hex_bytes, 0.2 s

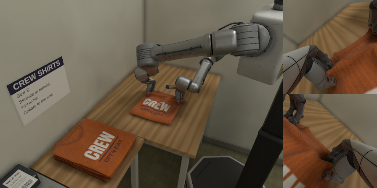R 242 831 1139, 0 100 0, 22 0 98, 27, tips 15 28 134, 25 72 136, 7 71 136, -11 65 132. L 60 829 1227, 0 100 0, -43 0 -90, 29, tips 15 -26 134, 25 -70 136, 7 -73 136, -11 -65 132. Base. Camera 854, 0 56 83, 100 0 0

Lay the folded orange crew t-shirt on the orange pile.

7FF7E37F3800800800EC080280E8018027E28018017F28018007CD8018098267F2800800800E558067D98027F781780A7F681E804800835801800800800
